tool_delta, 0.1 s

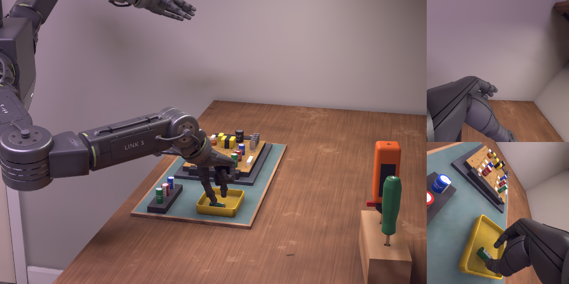R 12 617 1375, 21 97 -15, 57 0 82, 12, tips 13 22 105, 13 56 105, 6 36 58, -9 33 51, -18 33 45. L -71 324 1933, 86 45 -24, -24 -7 -97, 81, tips 13 10 103, 18 -89 104, 3 -89 105, -11 -90 102, -24 -88 86. Camera 1480, 0 34 94, 100 0 0

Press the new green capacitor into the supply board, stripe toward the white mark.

R497500484500500501501t501499500i500500500m500499502r500500501l500499504 L500500500
